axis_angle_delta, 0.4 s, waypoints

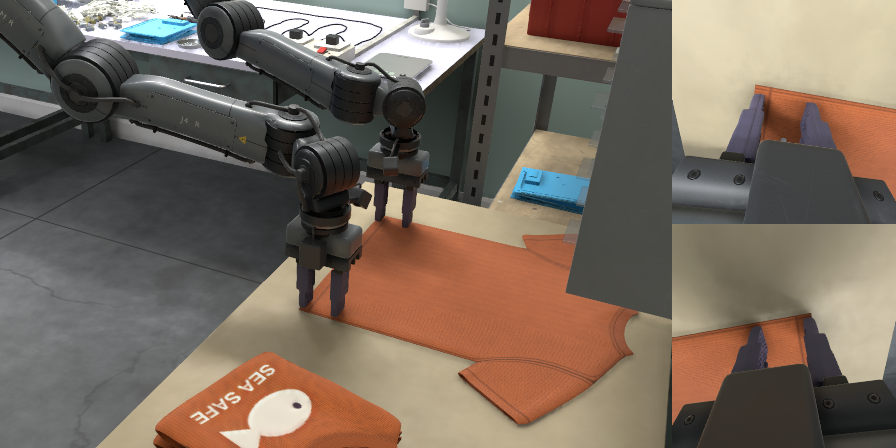R 613 -150 767, 0 0 -100, -100 0 0, 39. L 612 147 767, 0 0 -100, 100 1 0, 39. Base. Camera 974 -955 1366, -35 81 -47, 91 41 4

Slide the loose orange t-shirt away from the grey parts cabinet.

right position: 0.0 0.0 -0.5
left position: 0.0 0.0 -0.5
